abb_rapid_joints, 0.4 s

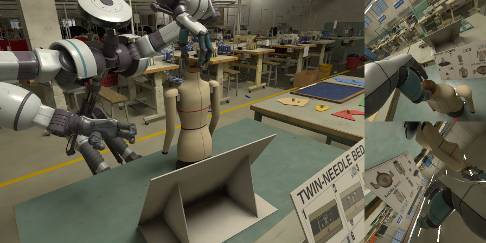R joints 69 104 -67 142 -55 -43 44, 602 -421 264, 91 -42 3, 42 91 0, 71, tips 22 12 153, 30 103 154, 6 103 154. L joints 152 28 -89 112 83 -89 84, 661 -55 455, -1 -2 -100, -100 0 1, 37, tips 22 -29 153, 30 -87 155, 5 -87 154. Torso joints 335. Base. Camera 1141 -865 593, -52 77 -38, 84 54 -3
T_ROB_R: MoveAbsJ [68.9,103.5,-67.0,141.8,-55.3,-43.1,43.7], vmax, fine, tool0;
T_ROB_R: g_MoveTo 70.7;
T_ROB_R: Set_thumb [21.7,12.2,153.1];
T_ROB_R: Set_index [29.6,103.3,154.2];
T_ROB_R: Set_middle [6.0,103.3,154.3];
T_ROB_L: MoveAbsJ [152.3,28.1,-89.1,111.7,82.5,-89.1,84.2], vmax, fine, tool0;
T_ROB_L: g_MoveTo 37.4;
T_ROB_L: Set_thumb [21.8,-29.0,153.3];
T_ROB_L: Set_index [29.7,-86.8,154.8];
T_ROB_L: Set_middle [5.3,-86.8,154.3];
Set_torso [335.1];
Set_base [0.0,0.0,0.0];

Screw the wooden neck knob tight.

T_ROB_R: MoveAbsJ [69.0,103.7,-66.8,141.9,-55.1,-42.9,43.7], vmax, fine, tool0;
T_ROB_R: g_MoveTo 70.6;
T_ROB_R: Set_thumb [21.9,12.1,153.1];
T_ROB_R: Set_index [29.5,103.5,154.2];
T_ROB_R: Set_middle [6.0,103.5,154.3];
T_ROB_L: MoveAbsJ [158.2,16.2,-96.5,102.1,93.0,-109.5,124.6], vmax, fine, tool0;
T_ROB_L: g_MoveTo 36.9;
T_ROB_L: Set_thumb [21.9,-29.1,153.3];
T_ROB_L: Set_index [29.8,-86.8,154.9];
T_ROB_L: Set_middle [5.3,-86.0,154.5];
Set_torso [333.8];
Set_base [-0.2,0.0,0.0];
